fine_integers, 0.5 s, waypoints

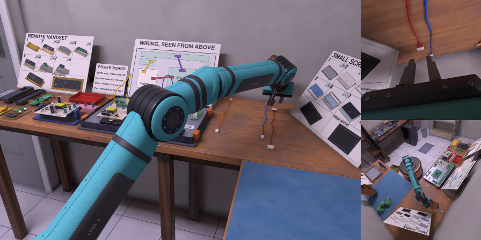R 1120 -352 869, 65 9 -75, -14 99 0, 26. Base. Camera -105 -508 1347, 81 40 -44, 44 -90 -1
111993,-35221,86889,-1705,24194,671,2591,0,0,0

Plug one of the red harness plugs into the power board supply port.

115580,-34657,81656,-1659,23205,686,2591,0,-12,5
